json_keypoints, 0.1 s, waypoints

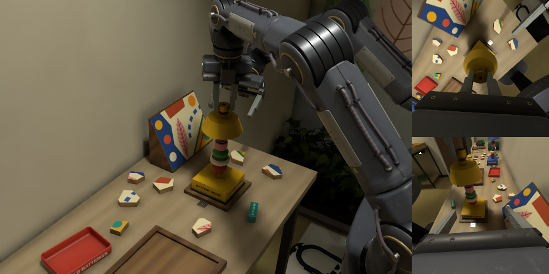R 584 -152 978, -4 88 -47, 100 4 0, 110. L 541 -16 1064, 0 0 -100, -84 -54 0, 28. Base. Camera 132 832 1566, 40 -74 -54, -87 -49 4
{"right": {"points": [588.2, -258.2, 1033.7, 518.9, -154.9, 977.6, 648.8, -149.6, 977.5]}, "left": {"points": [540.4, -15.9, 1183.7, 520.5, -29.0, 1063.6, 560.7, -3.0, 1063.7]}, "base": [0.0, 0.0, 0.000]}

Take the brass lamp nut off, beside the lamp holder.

{"right": {"points": [588.0, -258.1, 1033.7, 518.8, -154.6, 977.8, 648.7, -149.6, 977.4]}, "left": {"points": [539.6, -15.6, 1184.0, 536.6, -24.9, 1063.9, 543.3, -6.1, 1064.0]}, "base": [0.2, 0.5, 0.000]}
